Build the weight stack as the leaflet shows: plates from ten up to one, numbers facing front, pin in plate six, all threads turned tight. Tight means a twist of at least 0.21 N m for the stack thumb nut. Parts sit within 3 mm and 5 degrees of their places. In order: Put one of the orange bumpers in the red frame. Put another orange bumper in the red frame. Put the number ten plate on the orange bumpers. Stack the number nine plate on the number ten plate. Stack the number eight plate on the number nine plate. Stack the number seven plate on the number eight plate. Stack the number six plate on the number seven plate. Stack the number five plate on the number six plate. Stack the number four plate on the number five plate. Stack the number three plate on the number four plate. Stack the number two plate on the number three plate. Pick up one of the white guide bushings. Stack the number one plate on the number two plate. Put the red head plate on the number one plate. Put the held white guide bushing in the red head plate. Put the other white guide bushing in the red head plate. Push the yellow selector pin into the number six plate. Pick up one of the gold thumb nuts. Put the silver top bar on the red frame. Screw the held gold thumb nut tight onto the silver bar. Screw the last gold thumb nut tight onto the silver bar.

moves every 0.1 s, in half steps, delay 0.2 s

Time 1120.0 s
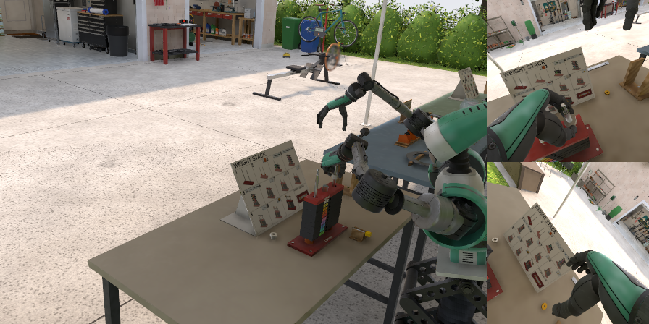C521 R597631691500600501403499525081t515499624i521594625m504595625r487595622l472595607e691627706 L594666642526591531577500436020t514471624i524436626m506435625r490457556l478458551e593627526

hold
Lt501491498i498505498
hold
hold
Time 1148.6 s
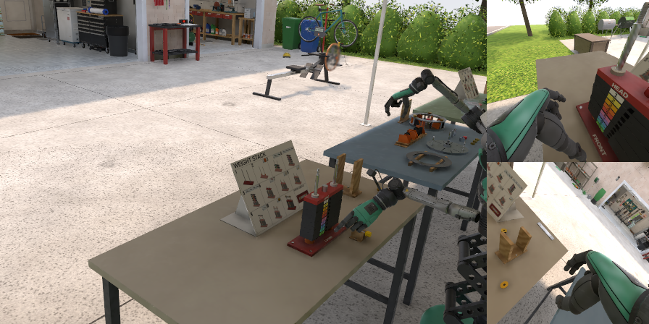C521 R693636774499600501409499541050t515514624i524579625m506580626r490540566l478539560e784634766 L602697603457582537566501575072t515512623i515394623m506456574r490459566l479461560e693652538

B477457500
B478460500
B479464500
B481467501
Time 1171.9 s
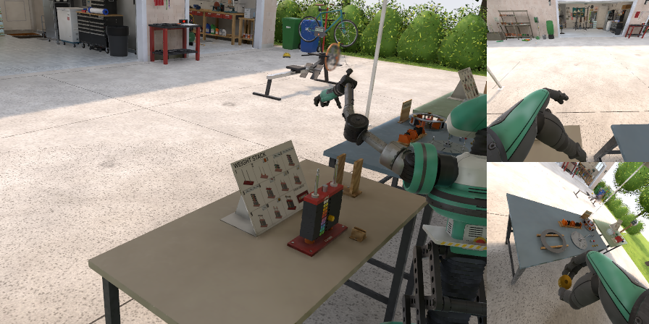C521 R795631744501600501497499600022t516528624i524566625m507566625r490543556l478542551e835626657 L614639808522582553592501460096t515512623i524394624m506394625r490460566l479461560e622632694

hold
hold
R498498500
hold
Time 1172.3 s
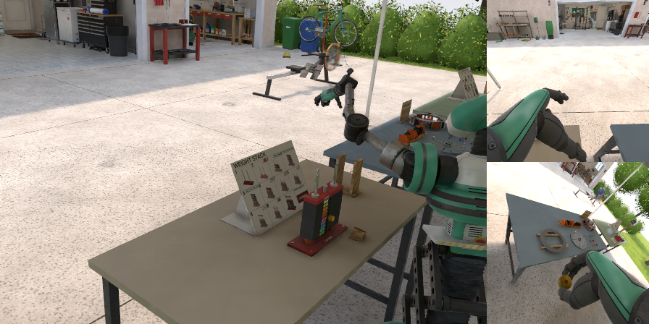C521 R796631744501600501497499600022t516528624i524566625m507566625r490543556l478542551e835626657 L614638808522582553592501460096t515512623i524394624m506394625r490460566l479461560e622632694

Rt500511497m500496499
hold
hold
L492510495498502502500t500496501i500509501m500506500
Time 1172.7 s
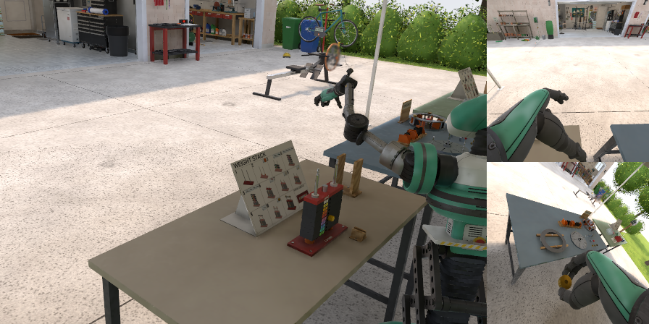C521 R795631744501600501497499600022t515528624i524566625m507566625r490543556l478542551e835626657 L614639808522582553592501460096t515512623i524394624m506394625r490460566l479461560e622633694

L483526491494502502500t500491501i500514501m500511500
L469548484490506505500t500487501i500515501m500513500
L457564479485508507500t500487500i500512500m500513500
L444582474481510509500t500488500i500512500m500513500
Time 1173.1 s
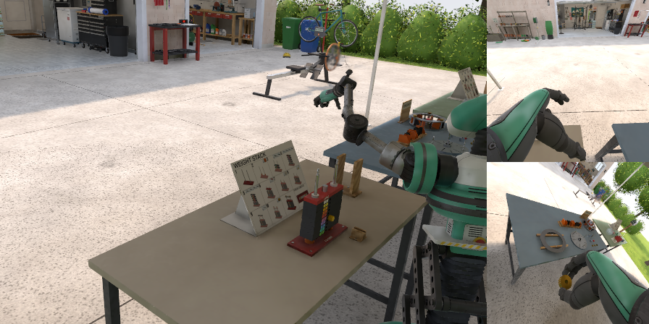C521 R795631744501600501497499600022t515528624i524566625m507566625r490543556l478542551e835626657 L613641807522583551592501460092t515508624i524403625m506399625r490460566l479461560e621633693

L440592470479510509500t500488500i500505500m500512500
L438600468477510510500t500493500i500505500m501505500
L438600468477512512500t500495500m501504500
L436598467479512513500t500499500i500502500m500501500e477522478
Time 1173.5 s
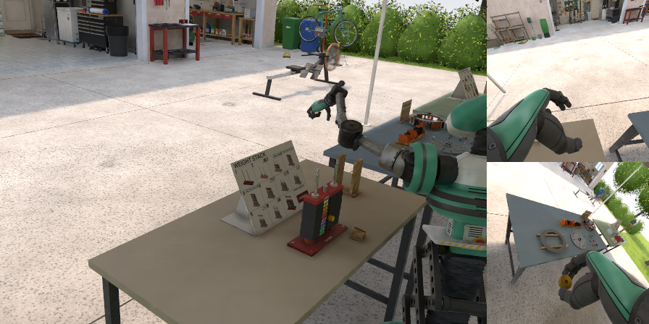C521 R795631744501600501497499600022t515528624i524566625m507566625r490543556l478542551e835626657 L602657802520590540589501454061t515493624i524417625m506416625r490460566l479461560e615639689

L436598467479512513500t500491500i499505500m500505500r500500498l500500498
L438598468479510513500t500499500i500501500m499500500r500499500l500500499
L438600468479510513500t500492500i500504500m500504500r500500499
L438600468481510515500t500503500i500498500m500499500r500500501l500500501
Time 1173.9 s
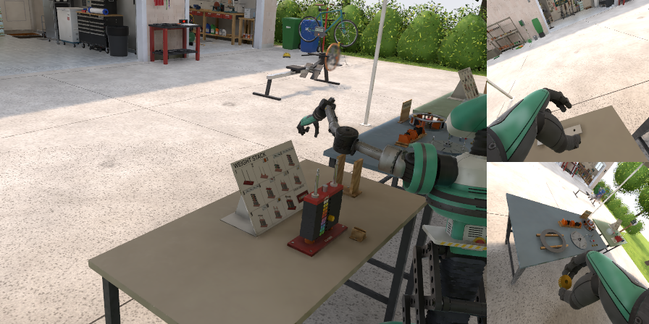C521 R795631744501600501497499600022t515528624i524566625m507566625r490543556l478542551e835627658 L589677795515596524585500447053t515487624i524420625m506419625r490460566l479461560e611645685

L438598468481512515500
L444588470481510513500t500504500
L452576475485508511500
L467556482489506509500
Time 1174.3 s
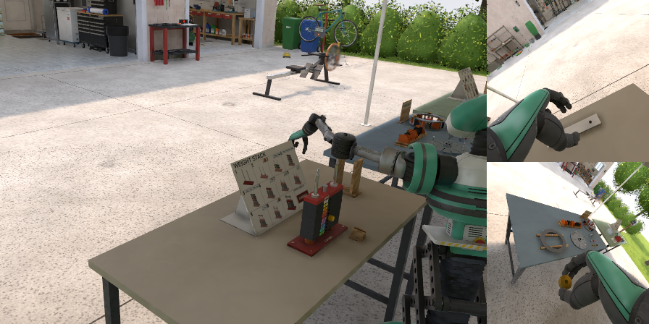C521 R795631744501600501497499600022t515528624i524566625m507566625r490543556l478542551e835627658 L576698787506599509580500440049t515485624i523421625m506421625r490460566l479461559e609650684

L477538488493504508500
Rt502511498 L488518493
hold
hold
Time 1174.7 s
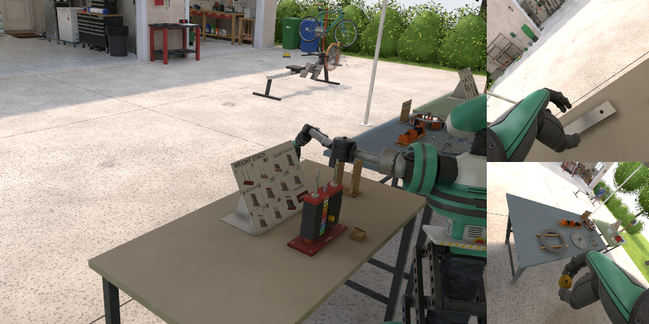C521 R795631744501600501497499600022t515528624i524566625m507566625r490543556l478542551e835627658 L569710783500600500577500436052t515487624i523420625m506420625r490460566l479461560e610654685

hold
hold
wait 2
L500512500t500498500
L498528498t500492500i500503500m500503500r500500499l500500499e504500506
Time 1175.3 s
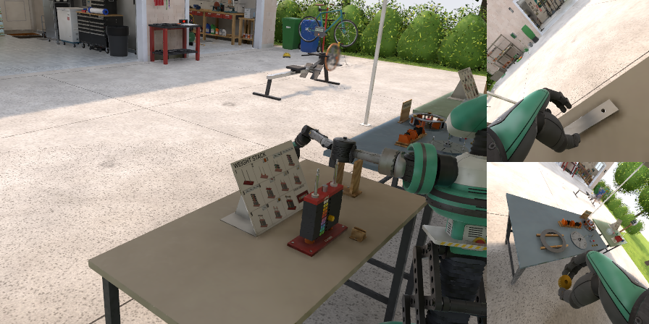C521 R795631744501600501497499600023t515528624i524566625m507566625r490543556l478542551e835627658 L568711783500600500577500436052t515487624i523420625m506420625r490460566l479461560e610654685

L498548498498502500500t500497500i500502500m500502500r499500500l501500500e508510507
L498556498t500495500i500503500m500502500e509516509
L500554498t500502500m500501500l500500501
L500536500t500501500
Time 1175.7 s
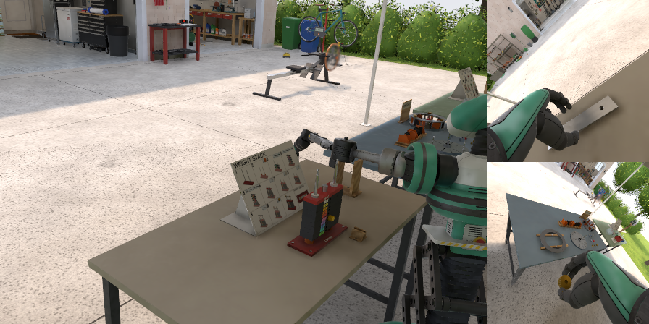C521 R795631744501600501497499600023t515528624i524566625m507566625r490543556l478542551e835626657 L568720782500600499577500436045t515482624i523422625m506422625r490460566l479461559e611656686

L500520500t500502500
Lr501500500
hold
hold
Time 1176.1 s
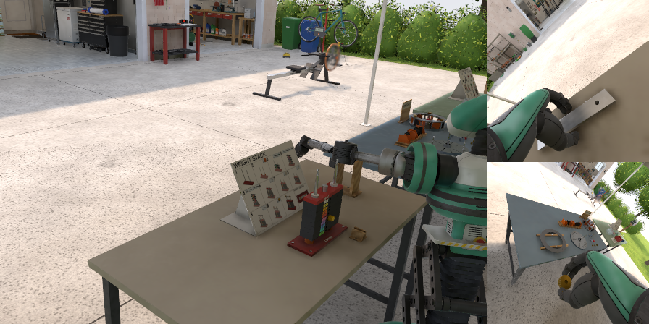C521 R795631744501600501497499600023t515528624i524566625m507566625r490543556l478542551e835626657 L567724782500600499577500436045t515483624i523423625m506423625r489460566l478461560e612658687

Lt500497500i501503500m500502500
Lt500492500i500508500m500508500
Lt500488500i500512500m500511500
Lt500488500i500512500m500511500
Lt500488500m500510500
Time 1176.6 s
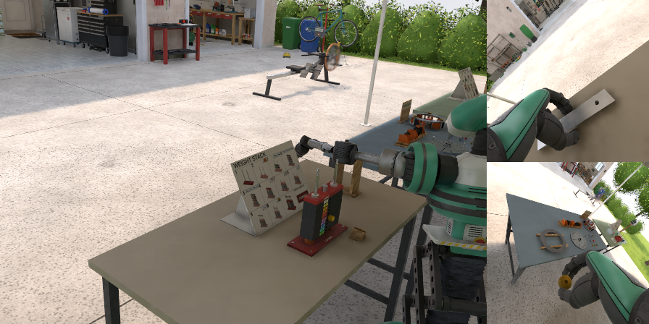C521 R796631744501600501497499600023t515528624i524566625m507566625r490543556l478542551e835626657 L568724782500600499577500436034t515478625i524430626m506429625r490460566l478461560e612658687

Lt501488497i499505498m500504498r500500499l500500499
Lt503474491i498511496m499509495r500500497l501500497
Lt505463483i497517493m499515492
Lt505464485r500500497l501499497
Lt505463484i498520493m500518492r500500497l501500497
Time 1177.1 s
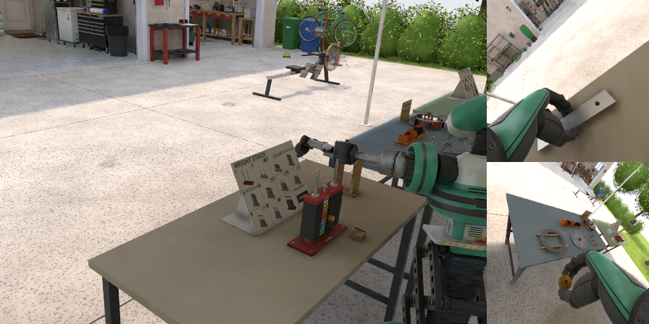C521 R795631744501600501497499600023t515528624i524566625m507566625r490543556l478542551e835626657 L568724782500600499577500436027t514475625i524433625m506432625r490460565l479461559e612658687

Lm500518493
Lr500500497l500500498
Lr499500497l500500498
R502500500 L500500498
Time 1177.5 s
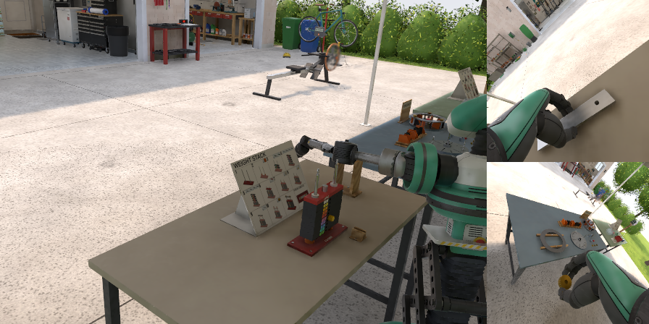C521 R795631744501600501497499600023t515528624i524566625m507566625r490543556l478542551e835626657 L568724782500600499577500436026t515474624i524433625m507433625r491460561l480461555e612658687

R514502495500502500500 L504488498i497520494r500499497l500499498
R531506488500506500500 L514470497500504500500
R560510478500512500500 L534450494502508500500
R584514470500516500500 L555438492502510500500
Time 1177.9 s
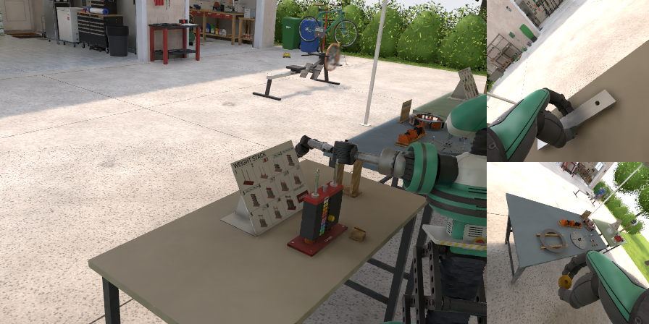C521 R796631743501600501498499600023t515528624i524566625m507566625r490543556l478542551e836627657 L568724782500600499577499436026t515473624i525433625m507432625r490460558l479461553e612658687

R599516465500516500500 L567438489500512500500m498519492r499499499l500499499
R595516467500516500500 L571444489500514500500
R572514475500514500500 L573452489500516500500
R547508483500510500500 L575458489500516500500r500498499l500499499
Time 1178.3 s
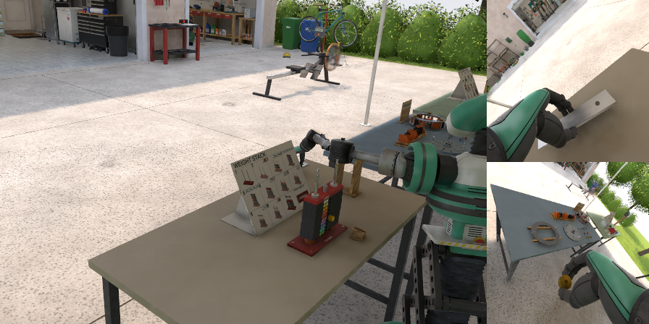C521 R811634738501600501507499600023t515528624i524566625m507566625r490543556l478542551e841631649 L577714781500600499572500431026t515473624i525433626m507432625r490459557l479459552e606654680

R523504490 L577458489500516498500
L583456488500516498500
L597450485498520500500
L613444484498522500500
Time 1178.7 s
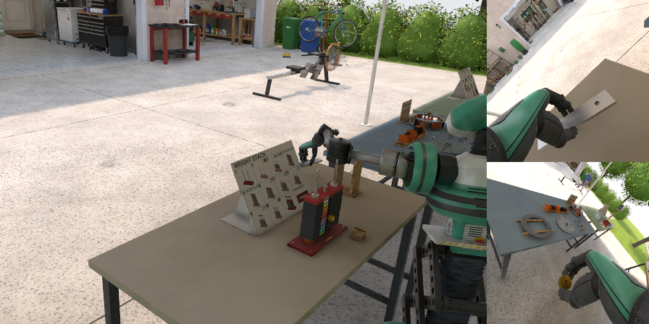C521 R822636735501600501514499599023t515528624i524566625m507566625r490543556l478542551e844634644 L592706779499600500564500423026t515473624i524433626m507433625r490457556l478458551e603652675

L622440483500524500500e500486500
L626438483500526498500e504482506
L626438483500526498500e507482513
Re500494496 L626438483498526498500e512482523
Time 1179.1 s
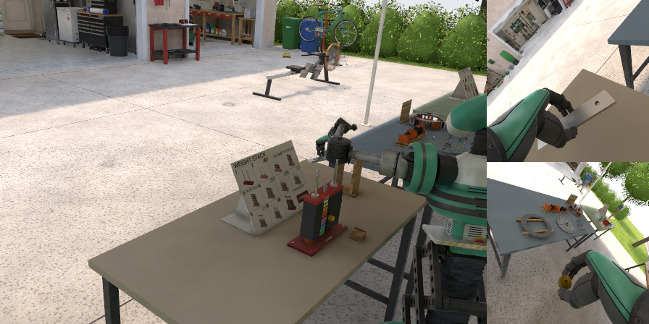C521 R822636735501600501514499599023t515528624i524566625m507566625r490543556l478542551e844634644 L614696776499600500553500415026t515473624i524433626m507433625r490457556l478458551e602650673

L628440483498526500500e520482531
L626438481500526500500e524480536
Rt500511497m499496499 L626438481500526500500e527478538
L626438481500524498500e533476542
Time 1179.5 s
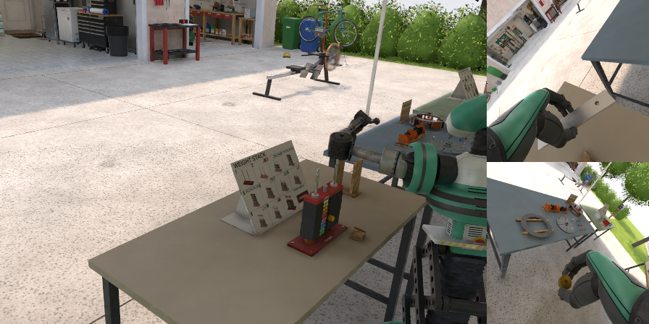C521 R822636735501600501514499599023t515528624i524566625m507566625r490543556l478542551e844634643 L642683772500600499534500406026t515473624i524433626m507433625r490457556l478458551e606646679

L626438483500524498500e539470545
L624440481500524500500e543470545
L624438483500526500500e551466548
L626440481498526500500e557466546
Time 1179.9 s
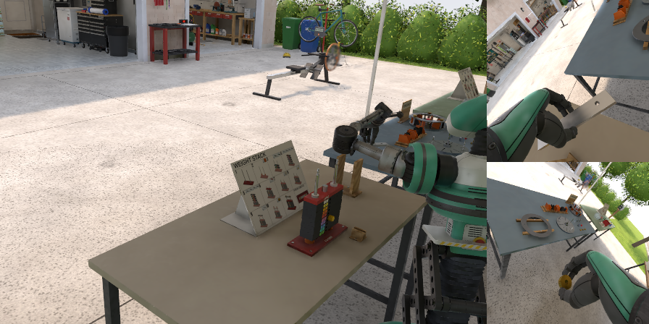C521 R822636735501600501514499599022t515528624i523566625m506566626r490543556l478542551e844634643 L665673769500600500520500402026t515473624i524433626m507433625r490457556l478458551e611642685

L626438481500526498500e563464545
L624438481500524500500e569464543
L624438481500524500500e573466539
L624438483500524500500e580466536
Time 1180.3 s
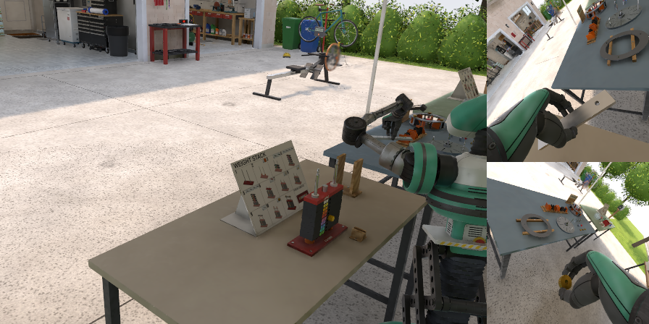C521 R822636735501600501514499599022t515528624i523566625m506566626r490543556l478542551e844634643 L690661766500600499502499400026t515473624i524433626m507433625r490457556l478458551e622635695

L624440481500526498500e584464530
L624440483500526498500e588466524
L624438481502524498500e595466519
L622442481502524500500e601468513
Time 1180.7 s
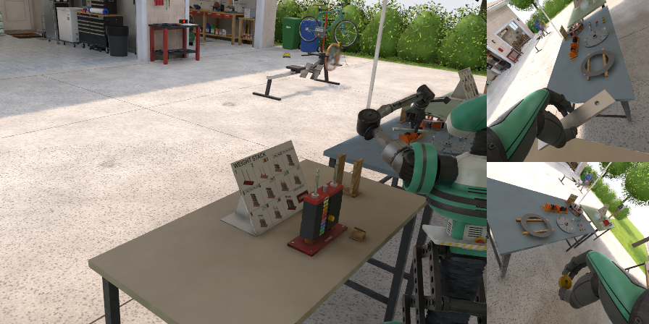C521 R822636735501600501514499599022t515528624i523566625m506566626r490543556l478542551e844634643 L715650762500600499484499401026t515473624i524433626m507433625r490457556l478458551e639628702

L616442482502524500500e598466503
R500498498 L601448483500520498500e590470496
L575460487500514498500
L549472491500510498500
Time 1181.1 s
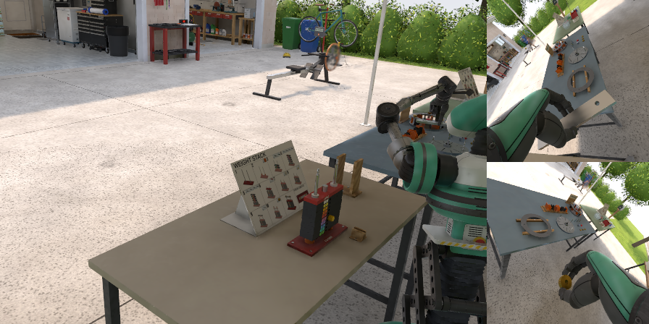C521 R822636735501600501514499599022t515528624i523566625m506566626r490543556l478542551e844634643 L740638759499600499467499405026t515473624i524433626m507433625r490457556l478458551e659621705

L522486496
L506492498
L498496500502500500500
L498496498
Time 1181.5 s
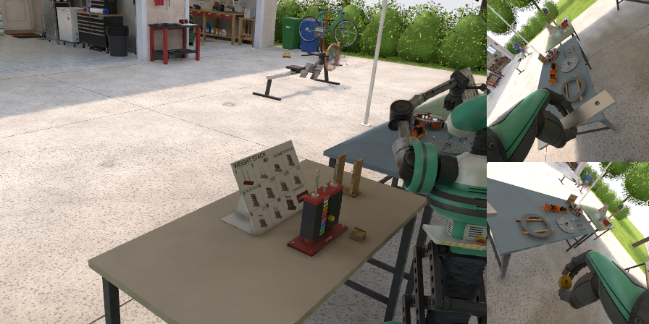C521 R822636735501600501514499599022t515528624i523566625m506566626r490543556l478542551e844634643 L752633757500600499460499408026t515473624i524433626m507433625r490457556l478458551e671618704

hold
hold
hold
B500500502
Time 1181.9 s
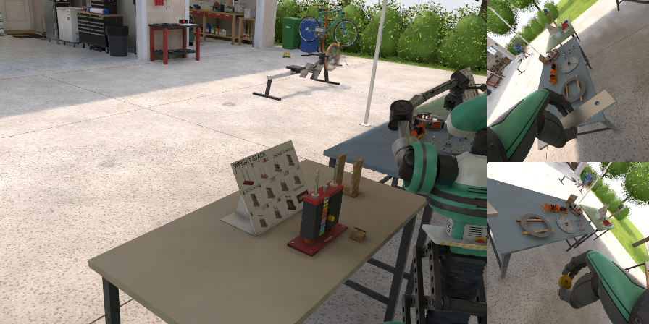C521 R822636735501600501514499599022t515528624i523566625m506566626r490543556l478542551e844634643 L752633757500600500460500408026t515473624i524433626m507433625r490457556l478458551e670618704

B498502507
B496503515
B494505524
B493507533
B491509541
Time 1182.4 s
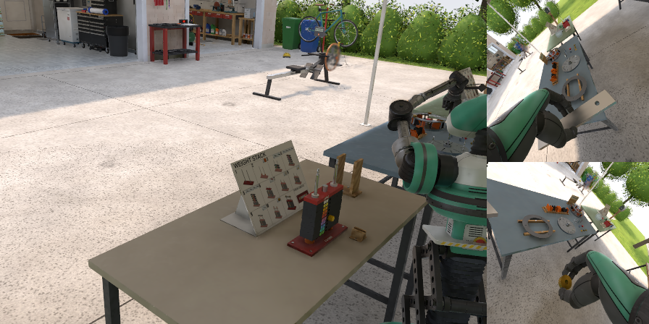C521 R818636737501600501512499599022t515528624i523566625m506566626r490543556l478542551e842634647 L748633758500600500463500407026t515473624i524433626m507433625r490457556l478458551e666618701

B489510548
B487511555
Lt506464485i496521493 B485513562
B484514568
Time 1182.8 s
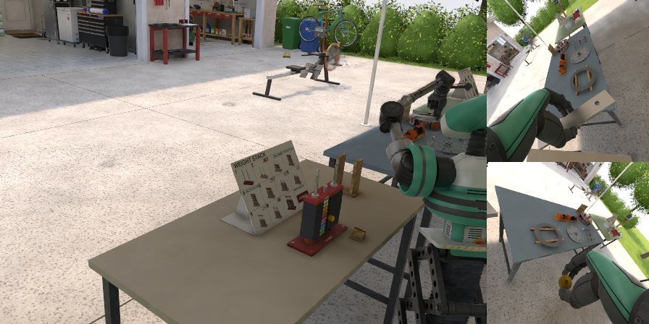C521 R802636744501600501502499600022t515528624i523566625m506566626r490543556l478542551e835634655 L729633757500600500472500404026t515473624i524433626m507433625r490457556l478458551e655618693

B483515573
B482516578
Lt502463484 B480516582
B479517585
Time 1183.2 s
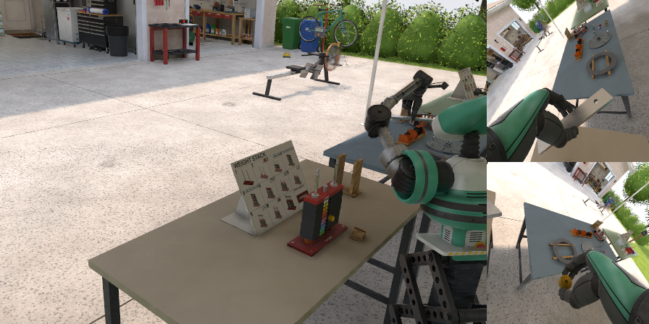C521 R765636752500600501480499598022t515528624i523566625m506566626r490543556l478542551e814634675 L691633749500600500493500400026t518474624i522433626m506434625r490457556l478458551e630618668

B479517587
B479518588
B479518589
B479518589
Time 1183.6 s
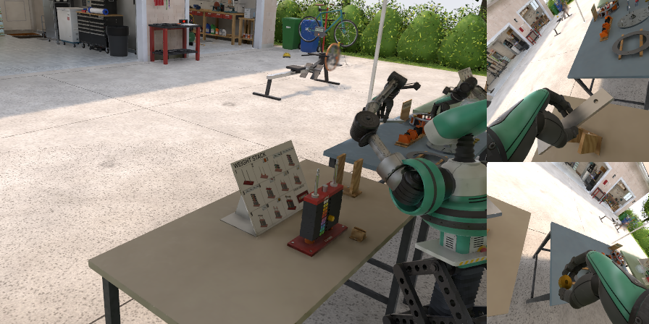C521 R723636751500600501457499590022t515528624i523566625m506566626r490543556l478542551e788634688 L652633731500600500517500402025t517474624i522433626m506434625r490457556l478458551e612618637

B479517588
Lt501463484 B479517586
L504494498 B480517583
B481516579
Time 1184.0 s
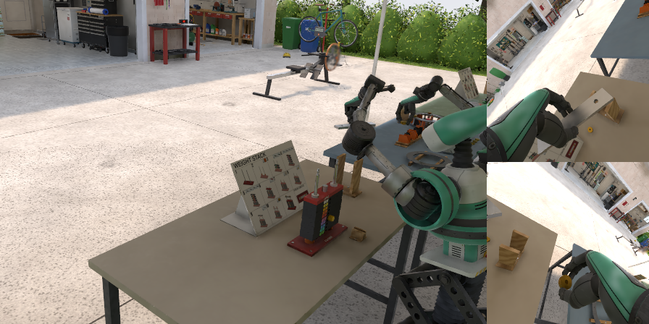C521 R685636742500600501438500579022t515528624i523566625m506566626r490543556l478542551e767634694 L620633707500600500539500408025t517474624i522433626m506434625r490457556l478458551e603618611

B482515575
B484514570
B485513564
B487512557
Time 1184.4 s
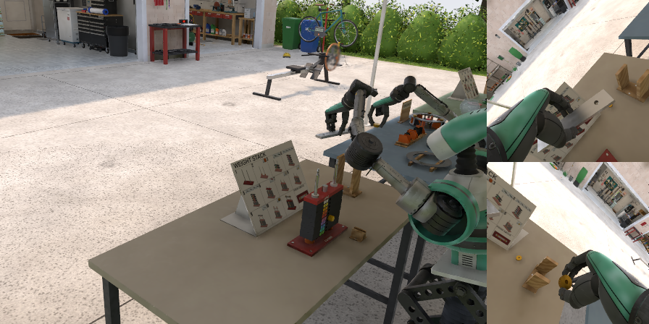C521 R650636724500600501422499563022t515528624i523566625m506566626r490543556l478542551e740634696 L595633675500600500558500419025t515474624i522433626m506433625r490457556l478458551e600618578

B488510551
B490509544
B492507536
B494506527
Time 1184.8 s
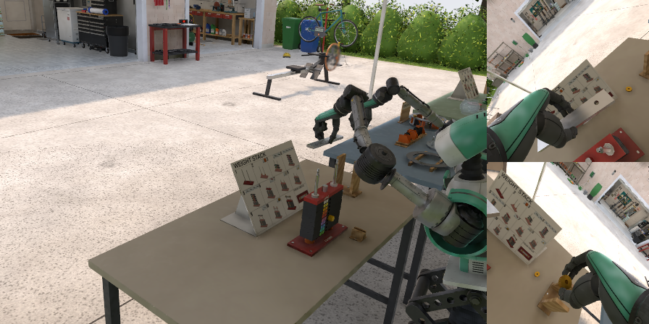C521 R625636704500600501412499548022t515528624i523566625m506566626r490543556l478542551e717634693 L580633646500600500572500431025t515474624i522433626m506433625r490457556l478458551e603618549

B496504519
B498503510
hold
hold
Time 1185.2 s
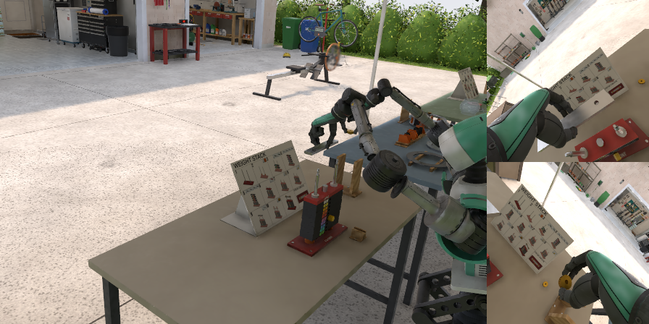C521 R617636695500600501409499541022t515528624i523566625m506566626r490543556l478542551e710634691 L575633634500600500577500436025t515474624i522433626m506433625r490457556l478458551e604618540

hold
hold
Lt502464485i499520493
hold
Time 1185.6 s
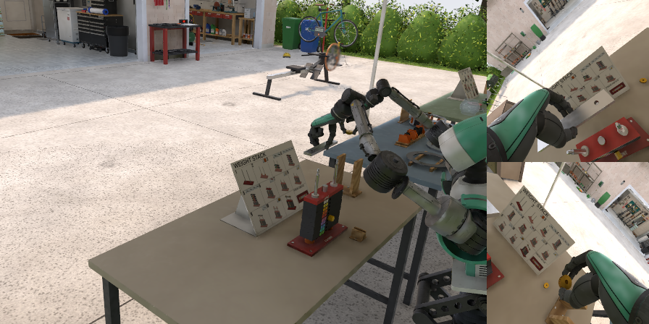C521 R616636695500600501409499541022t515528624i523566625m506566626r490543556l478542551e711634691 L575633634500600500577500436025t515474624i522433626m506433625r490457556l478458551e604618540

hold
hold
Rt502511497 L502510502
L502524504
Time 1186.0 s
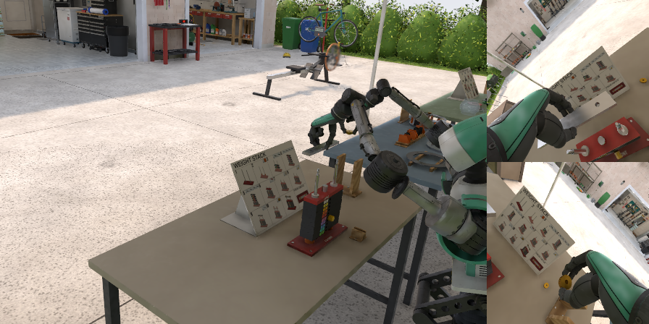C521 R616636695500600501409499541022t515528624i523566625m506566626r490543556l478542551e710634691 L575633634500600500577500436025t513474624i524434626m506433625r490457556l478458551e604618540

L502534504
L502530504t506464485m499520491
L502518502
L502504500
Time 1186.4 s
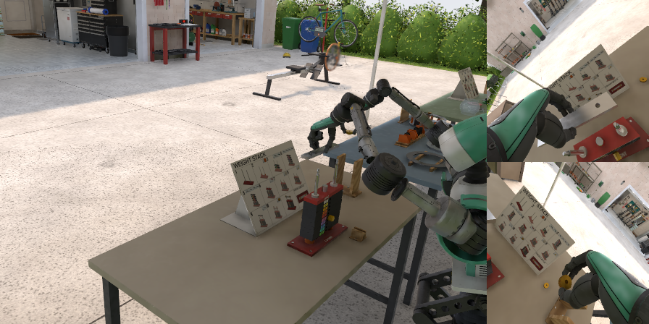C521 R616636695500600501409499541022t515528624i523566625m506566626r490543556l478542551e711634691 L576638635500600500577500436025t512474624i524434626m507432626r490457556l478458551e603621540

hold
hold
hold
hold
Lt507464485
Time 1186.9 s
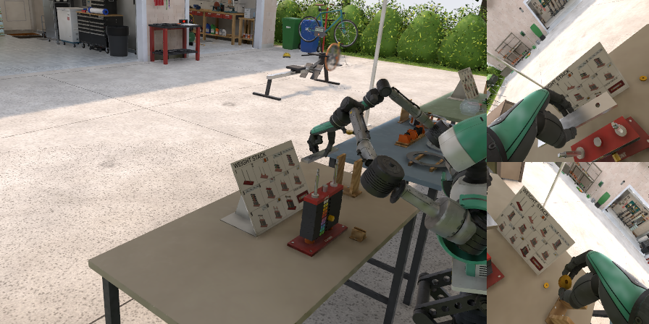C521 R616636695500600501409499541022t515528624i523566625m506566626r490543556l478542551e711634691 L576641635500600500577500436025t513474624i524434626m507433625r490457556l478458551e602622540

hold
hold
hold
L511500493
L521506483500496502500
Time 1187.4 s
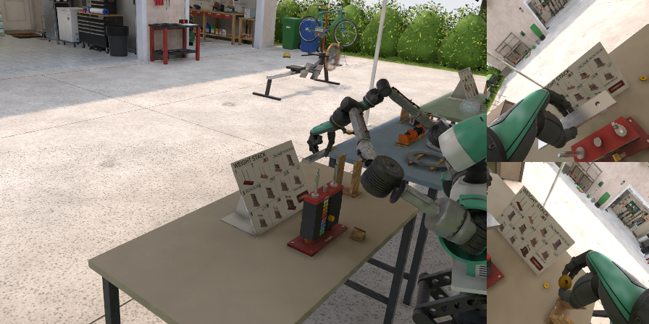C521 R616636695500600501409499541022t515528624i523566625m506566626r490543556l478542551e710634691 L576640635500600500577500436026t515474624i524433626m507433625r490457556l478458551e602622540

L532514476500492502500
L536516472500492502500
L528516478498494500500
L517516487498496500500
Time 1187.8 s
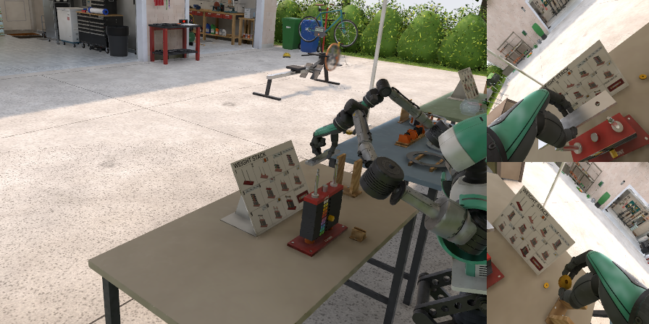C521 R616636695500600501409499541022t515528624i523566625m506566626r490543556l478542551e710634691 L579642632499600500579500438026t515474624i524433626m507433625r490457556l478458551e601622536

L508514497e499502492
L504512498e498502494
L502508498e500498496
hold
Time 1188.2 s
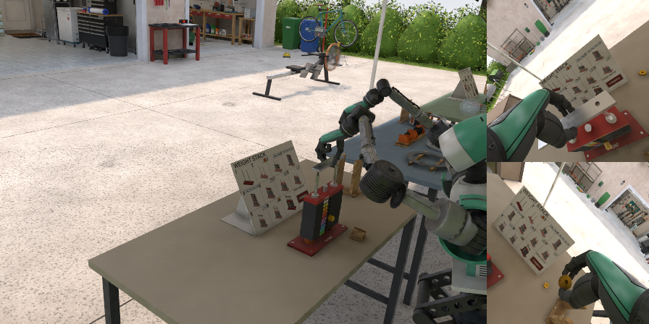C521 R616636695500600501409499541022t515528624i523566625m506566626r490543556l478542551e711634691 L583646629499600500581501441025t515474624i524433626m507433625r490457556l478458551e600623533

hold
Rt500511497m501495499
hold
hold
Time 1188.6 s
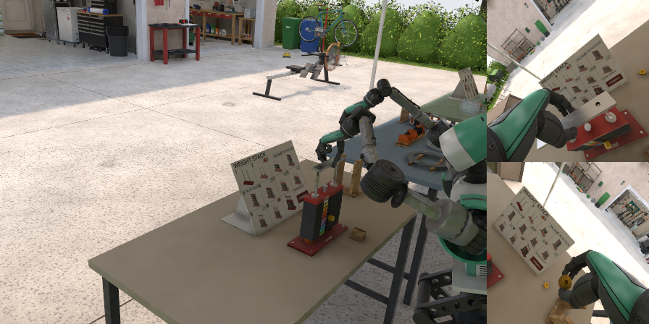C521 R616636695500600501409499541022t515528624i523566625m506566626r490543556l478542551e711634691 L583648629499600499581500441026t515474624i524434626m507433625r490457556l478458551e600622533

L500496500
L500496500502502498500
hold
L500496500502502498500
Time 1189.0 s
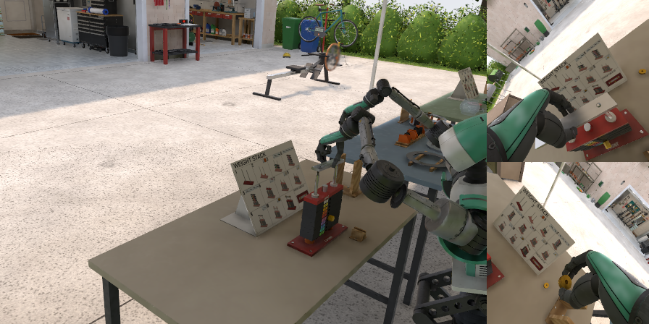C521 R617636695500600501409499541022t514528624i523566625m507566626r490543556l478542551e711633691 L583648629499600499580500441026t514474624i524434626m507433625r490457556l478458551e600623533

L500496502502502498500t507463485m498519491
hold
L500494500502502498500
L500494500
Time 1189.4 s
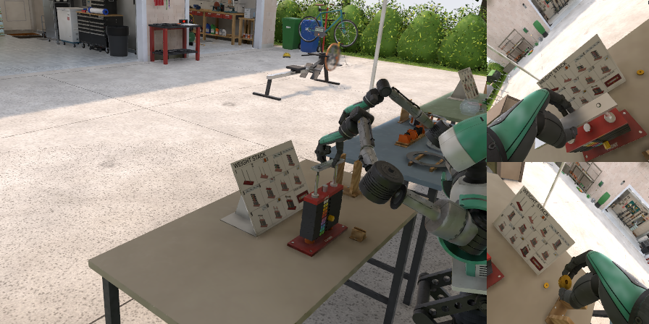C521 R616636695500600501409499541022t514528624i523566625m507566626r490543556l478542551e711634691 L583648629500600500580500439026t514474624i524434626m507433625r490457556l478458551e600623532

L500494500502502500500
L500496500502502500500
L500496500502500498500
L500496500502498498500
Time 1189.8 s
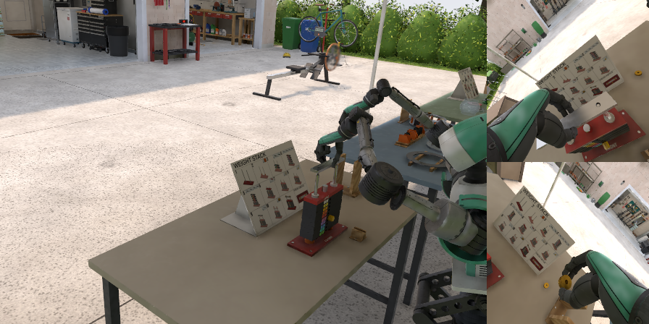C521 R616636695500600501409499541022t514528624i523566625m507566626r490543556l478542551e711633691 L583648630501600501579500438026t515474624i524434626m506433625r490457556l478458551e599624532

L500494500504498498500
Rt502511497m500495498 L500496498504498498500
L500496498504498496500
hold
